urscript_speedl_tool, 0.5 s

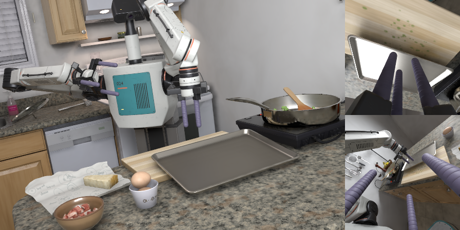R -263 145 1407, 81 16 -57, -58 0 -81, 116. L 33 301 1200, -2 100 -5, 52 5 85, 41. Camera 424, -3 21 98, 99 13 0

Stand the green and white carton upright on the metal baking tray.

speedl(in_tool([0.000, -0.001, 0.000, 0.00, 0.00, 0.00]), a=5) # right
rq_move(0) # right
speedl(in_tool([-0.074, 0.071, -0.207, 0.46, 0.09, -0.47]), a=5) # left
rq_move(159) # left
